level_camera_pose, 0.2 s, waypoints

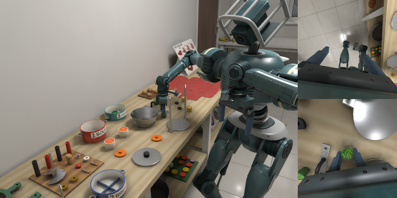R 57 693 1354, 1 100 0, -4 0 -100, 36. L 292 465 784, 0 100 0, -53 0 85, 110. Base. Camera 1526, -2 40 92, 100 5 0
R514673589501600500496500400036 L573616446500600500447500585110 B500500500

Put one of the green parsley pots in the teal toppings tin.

R514669588501600500496500400034
